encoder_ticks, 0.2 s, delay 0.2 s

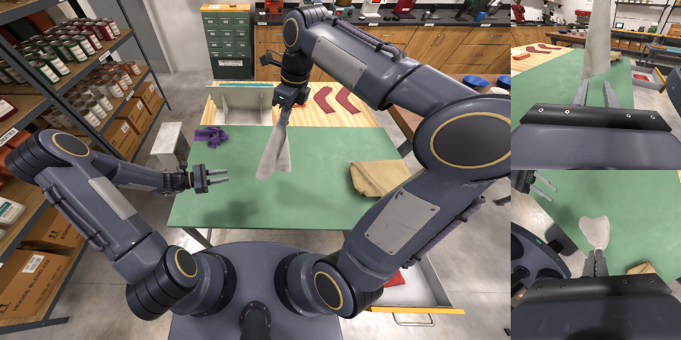R joints -19 25 14 70 -22 93 -24, 467 -87 1252, 3 4 -100, 83 -55 0, 2. L joints 33 44 6 115 67 65 -162, 426 125 1007, 26 -96 -14, -97 -26 0, 28. Torso joints 588. Base. Head 0 55. Camera 45 1 1590, 57 0 -82, 0 -100 0
1827,2332,2202,2849,1803,3108,1772,2,2420,2550,2115,3356,2812,2790,206,28,588,0,0,2048,2048,2674

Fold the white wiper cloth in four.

1802,2337,2175,2843,1802,3116,1914,0,2412,2551,2123,3361,2824,2778,202,28,588,0,0,2048,2048,2674
